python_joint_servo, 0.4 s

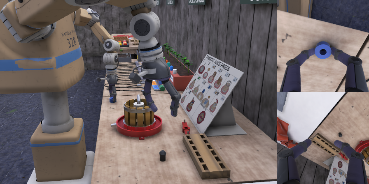R joints 118 52 -115 124 -73 2 32, 375 -319 256, 21 2 -98, -59 80 -11, 56, tips 0 -37 146, 0 36 146. L joints 78 76 -125 109 -44 -17 42, 218 464 22, 0 0 -100, -26 97 0, 32, tips 0 25 146, 0 -24 146. Torso joints 591. Base. Camera 252 -998 533, 7 95 -31, 100 -9 -2
right.servo_j([2.064, 0.910, -2.004, 2.156, -1.281, 0.031, 0.566])
right.gripper.move(0.056)
right.move_thumb(0.000, -0.037, 0.146)
right.move_index(0.000, 0.036, 0.146)
left.servo_j([1.356, 1.333, -2.190, 1.910, -0.776, -0.298, 0.730])
left.gripper.move(0.032)
left.move_thumb(0.000, 0.025, 0.146)
left.move_index(0.000, -0.024, 0.146)
torso.move(0.591)
base.move(0.000, 0.000, 0.000)

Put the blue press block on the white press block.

right.servo_j([2.063, 0.910, -2.004, 2.155, -1.280, 0.032, 0.564])
right.gripper.move(0.057)
left.servo_j([1.477, 1.363, -2.112, 2.071, -0.996, -0.308, 0.800])
left.gripper.move(0.017)
left.move_thumb(0.000, 0.012, 0.142)
left.move_index(0.000, -0.005, 0.140)
